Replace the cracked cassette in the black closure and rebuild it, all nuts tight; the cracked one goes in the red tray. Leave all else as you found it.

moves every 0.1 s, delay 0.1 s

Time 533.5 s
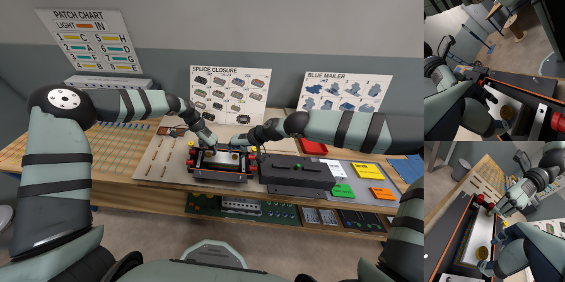C550 R523619334500600500412500548022t513516605i513563605m506537562r492534555e593542280 L495620336500600500410500544021t513484605i513437605m505463562r492467555e430543302 E506549

R500510499500494500500m500500501r500500501 L500509499t500502500i500498500m500500501
R500507499r500500501 L500507499500499500500r500500501
R500504499
L500501499
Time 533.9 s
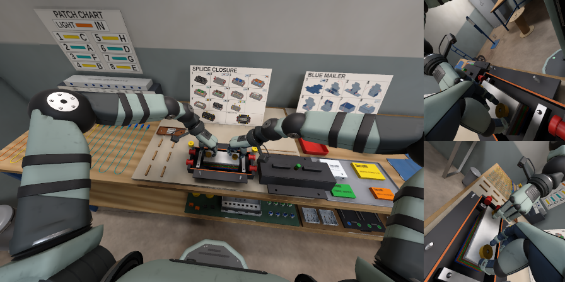C550 R523623334500600500408500539019t513517605i513561605m506537563r492534556e592544282 L495624336500600500407500538018t513482604i513439605m505463563r492466555e429545302 E506549

hold
hold
Rt500503500i500499500 Lt500498500
Rt500506500i500496500 Lt500495500i500504500
Rt500506500
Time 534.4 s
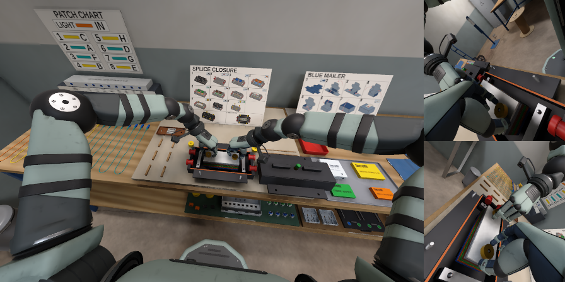C550 R523623334500600500408500539018t513518605i513560605m506537563r492534556e592544282 L495624336500600500407500538018t513482604i513438605m505463563r492466556e429545302 E506549

Rt500505500i500496500 Lt500496500
Rt500502500i500496500 Lt500496500i500504500
Rt500499500i500496500 Lt500499500
Rt500502500i500499500 Lt500501500i500504500
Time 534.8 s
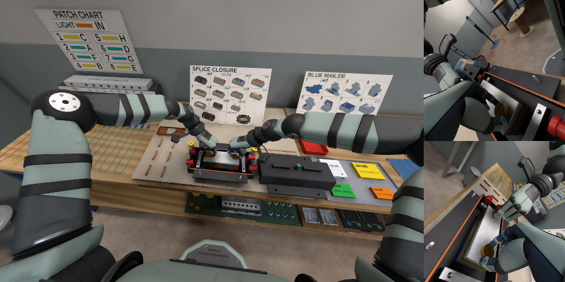C550 R523623334500600500408500539012t513522605i513556605m506537563r492534556e592544282 L495624336500600500407500538012t513478605i513443605m505463563r492466556e429545302 E506549

Rt501513496i501490497m500500498r500500499 Lt500499500i499500500
Rt502524491i503480492m500500497r500500497 Lt501488497i501510497m500500498r500500499
Rt503530487i505473488 Lt502477492i503520492m500500497r500500497
Rt503528488m500500497 Lt503471488i505526488
Rt503528488i505473488r500500498 Lm500500497
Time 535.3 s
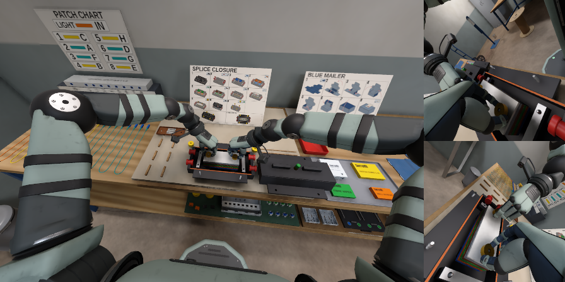C550 R523623334500600500408500539008t513525604i513554605m506537560r492534553e592544282 L495624336500600500407500538009t513476604i513446604m505463560r492466554e429545302 E506549

Rm500500497r500500498 Lr500500498
Rr500500498 Li505525489m500500497r500500498
R499499499500498500500 L500499499500498500500r500500498
R499499499500489500500m500500497r500500498 L500499499500489500500
R500499500500480500500 L499499498500480499500m500500498r500500498
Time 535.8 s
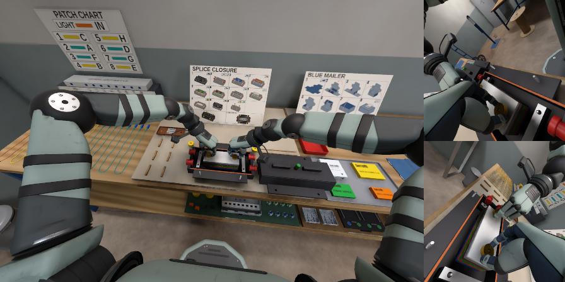C550 R523623334500600500406500533008t514525604i513554605m506537556r492534550e591544282 L495624336499600500405499532008t512476604i513446604m506463557r492466551e427545302 E506549

R499499500500476500500 L499499498500476499500
R499499500500477500500t499528488m500501498r500501498 L499499499500477500500
R499499499500480500500 L500498500501481500500t509473488m500500498r500499498
R499499499500484500500 L500498500501484500500
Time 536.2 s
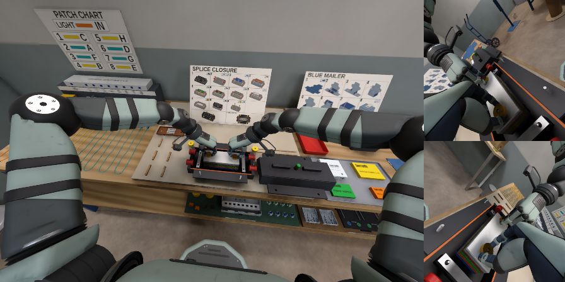C550 R523623335500600500400500505008t519525604i513554605m506538553r492534548e588544285 L495624336500600499400500505008t506475603i513446604m506463555r492466549e422545300 E506549

R499499499500486500500t494528488i505473487r500501499 L499498500500486500500t513473488m500499498
R499499499501487500500 L500499497500487500500
R500499498501487500500t490527488r500501499 L500499497500488500500t509474489r500499499e495503499
R499499497500487500500 L500498496500488500500
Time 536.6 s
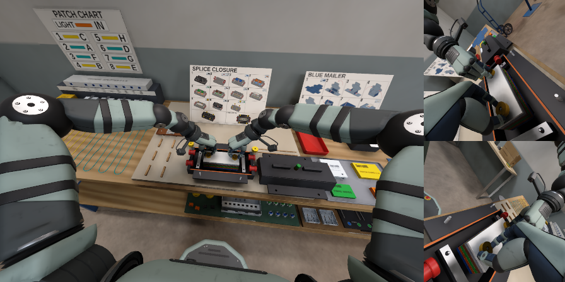C550 R523623335500600501401500486007t517526604i513553605m506538553r492535547e584544286 L495624336500600500401500484006t509474603i513448604m506462553r492465548e419545298 E506549

R500499496499488500500 L500499496500488500500
R502500495499488499500t507520491i504477489 L500500496500488500500
R505499496500489499500t506507497 L503500493499489500500t508478490i505523489
R506499496500489500500t506507497i503481490 L504499492499490501500
